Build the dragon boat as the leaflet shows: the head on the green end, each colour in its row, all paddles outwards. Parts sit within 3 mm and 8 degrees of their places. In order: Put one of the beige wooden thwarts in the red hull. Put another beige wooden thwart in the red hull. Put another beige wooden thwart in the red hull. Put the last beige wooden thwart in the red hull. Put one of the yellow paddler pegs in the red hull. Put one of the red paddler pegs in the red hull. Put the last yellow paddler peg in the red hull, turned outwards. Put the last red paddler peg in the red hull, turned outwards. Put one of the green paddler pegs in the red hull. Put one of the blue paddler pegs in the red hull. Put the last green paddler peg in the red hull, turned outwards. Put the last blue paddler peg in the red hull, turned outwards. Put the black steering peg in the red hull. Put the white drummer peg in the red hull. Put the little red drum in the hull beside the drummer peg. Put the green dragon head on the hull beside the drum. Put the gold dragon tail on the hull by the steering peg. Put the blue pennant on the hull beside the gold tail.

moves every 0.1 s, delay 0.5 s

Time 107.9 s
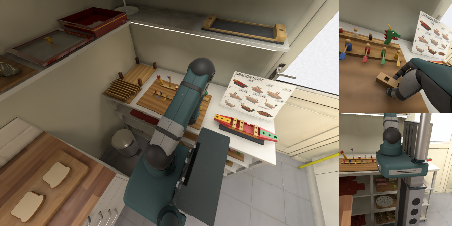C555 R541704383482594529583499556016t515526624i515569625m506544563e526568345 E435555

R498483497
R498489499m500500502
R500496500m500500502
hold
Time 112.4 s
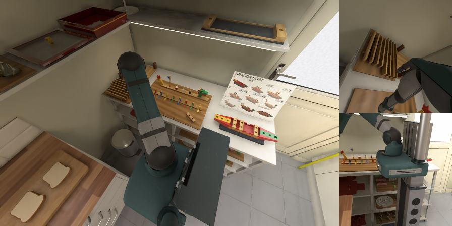C555 R427678436515598510443500582067t515491624i515602625m506544574e464565348 E435555

B444500500
B439500500
B436500499
B433500499
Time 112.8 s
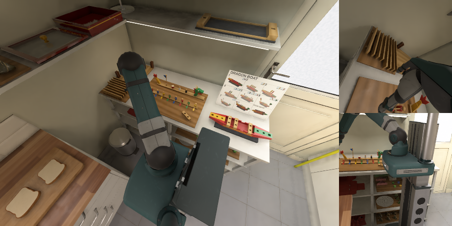C555 R427678436515598510443500582067t515491624i515602625m506544574e465565348 E435555

B430500499
B430500500
B430500499
B431500499
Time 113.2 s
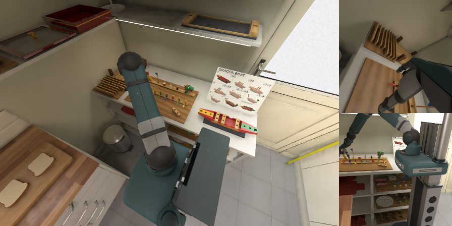C555 R427678436514598510443500582067t515491624i515602625m506544574e465565348 E435555

B432500499
B436500500
B440500500
B445500500
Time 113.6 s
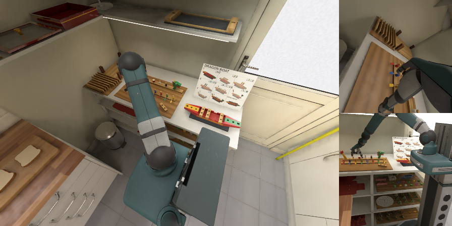C555 R426678436514598510443500582067t515491624i515602625m506544574e465565348 E435555

B450500499
B458500499
B465500500
B472500500
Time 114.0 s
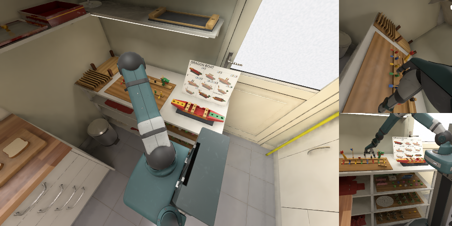C555 R426677436514598510443500582067t515491624i515602625m506544574e464565348 E435555

B480500500
B489500500
hold
hold
